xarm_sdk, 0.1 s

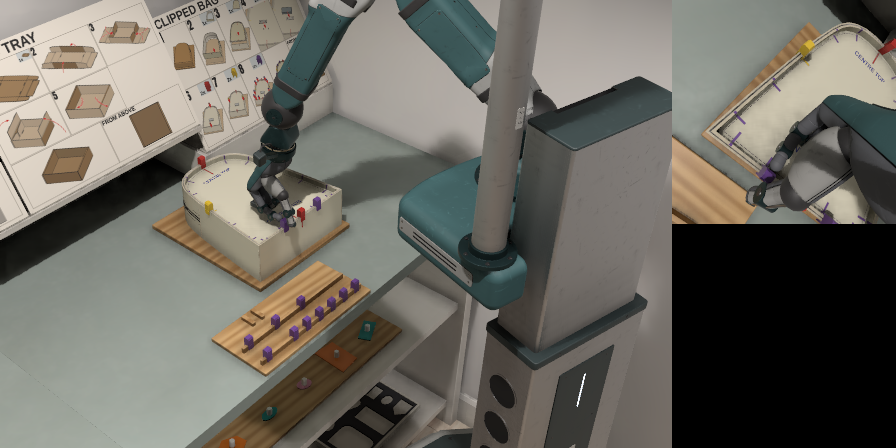R 402 263 903, -50 -9 -86, 83 24 -50, 17, tips 21 7 125, 20 38 111, 6 40 64. Base. Camera -830 993 1979, 65 -46 -60, -57 -82 1
arm.set_servo_cartesian([402.1, 262.9, 903.3, -149.7, -2.4, 104.5])
arm.set_gripper_position(150)
arm.move_thumb(20.9, 7.1, 124.6)
arm.move_index(20.0, 37.6, 111.4)
arm.move_middle(5.5, 40.4, 63.7)
base.move(0.0, 0.0, 0.0)

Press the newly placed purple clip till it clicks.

arm.set_servo_cartesian([402.8, 263.8, 908.2, -149.8, -2.3, 104.5])
arm.set_gripper_position(139)
arm.move_thumb(20.8, 8.8, 124.7)
arm.move_index(20.0, 37.7, 111.4)
arm.move_middle(5.6, 40.2, 63.5)
